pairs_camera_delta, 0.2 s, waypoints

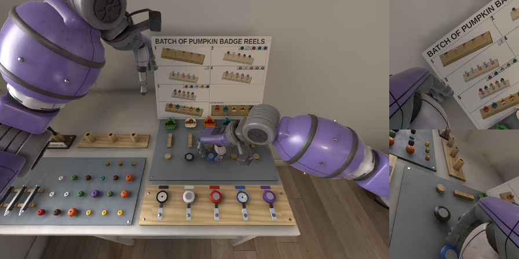R 50 83 528, 0 64 77, -86 -38 32, 27, tips 15 20 124, 24 62 126, 6 63 126, -10 40 66. L -126 -141 433, 0 65 76, 0 76 -65, 96, tips 15 12 123, 21 -106 124, 4 -106 125, -13 -107 122. Base. Head 0 50. Camera 476, 0 -64 -77

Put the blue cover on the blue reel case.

R: position x=+2 y=-7 z=-13 rotation rx=-0.2 ry=+0.1 rz=+0.1 grip=-16 thumb thumb_x=+1 thumb_y=+7 thumb_z=-1 index index_x=-1 index_y=-2 index_z=-1 middle middle_x=+0 middle_y=-1 middle_z=-1 ring ring_x=+0 ring_y=+0 ring_z=-5 | L: position x=+0 y=+0 z=+0 rotation rx=+0.4 ry=-0.1 rz=+0.1 | base forward=+1 left=+0 turn_left=+0.0 | head pan=+0.7 tilt=+0.1
